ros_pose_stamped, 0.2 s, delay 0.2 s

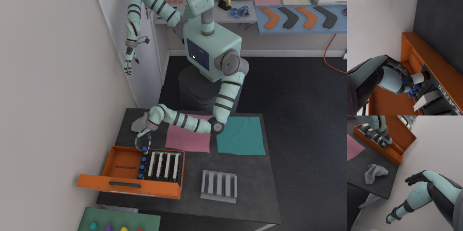R 430 -178 274, 0 0 -100, 86 50 0, 81, tips 13 -10 103, 18 89 104, 3 90 105. L 623 215 109, 36 61 -71, -86 52 1, 16, tips 12 -24 104, 18 -52 105, 3 -53 105. Base. Camera 709 720 1010, -29 -52 -80, -82 57 -8
right_pose: {position: {x: 0.4301, y: -0.1776, z: 0.2737}, orientation: {x: -0.499, y: -0.867, z: 0.000, w: 0.000}}
right_gripper: {position: 0.0806}
right_thumb: {thumb_x: 0.0126, thumb_y: -0.0104, thumb_z: 0.1033}
right_index: {index_x: 0.0178, index_y: 0.0890, index_z: 0.1043}
right_middle: {middle_x: 0.0034, middle_y: 0.0896, middle_z: 0.1053}
left_pose: {position: {x: 0.6226, y: 0.2150, z: 0.1090}, orientation: {x: -0.454, y: 0.805, z: 0.190, w: 0.331}}
left_gripper: {position: 0.0162}
left_thumb: {thumb_x: 0.0123, thumb_y: -0.0240, thumb_z: 0.1044}
left_index: {index_x: 0.0180, index_y: -0.0521, index_z: 0.1050}
left_middle: {middle_x: 0.0026, middle_y: -0.0535, middle_z: 0.1053}
base: {forward: 0.0000, left: 0.0000, turn_left: 0.000}

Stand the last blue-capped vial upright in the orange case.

right_pose: {position: {x: 0.4301, y: -0.1775, z: 0.2737}, orientation: {x: -0.499, y: -0.867, z: 0.000, w: -0.001}}
right_thumb: {thumb_x: 0.0126, thumb_y: -0.0103, thumb_z: 0.1033}
left_pose: {position: {x: 0.6229, y: 0.2150, z: 0.1045}, orientation: {x: -0.454, y: 0.805, z: 0.189, w: 0.331}}
left_gripper: {position: 0.0013}
left_thumb: {thumb_x: 0.0125, thumb_y: -0.0319, thumb_z: 0.1024}
left_index: {index_x: 0.0177, index_y: -0.0474, index_z: 0.1035}
left_middle: {middle_x: 0.0032, middle_y: -0.0501, middle_z: 0.1044}
